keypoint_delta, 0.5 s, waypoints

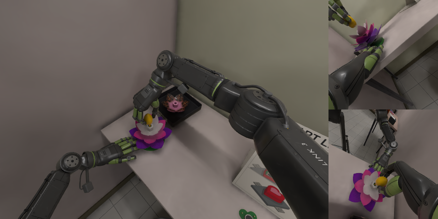R -60 485 382, 1 100 0, -83 0 -56, 28, tips 15 25 124, 24 68 125, 6 69 126, -10 43 56, -22 41 51. L -174 678 296, 27 95 17, -78 32 -53, 32, tips 55 -104 74, 27 -144 96, 4 -158 94, -18 -145 97, -40 -123 85. Base. Head 7 49. Camera 1418, 0 75 66, 100 0 0

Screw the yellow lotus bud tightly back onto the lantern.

R502500500488500492513500509t501510498i499495499m500495498r500500500l501499501 L503502502498500497492505492t500500500i499500501m501507511r500500500l500500500 B500500500
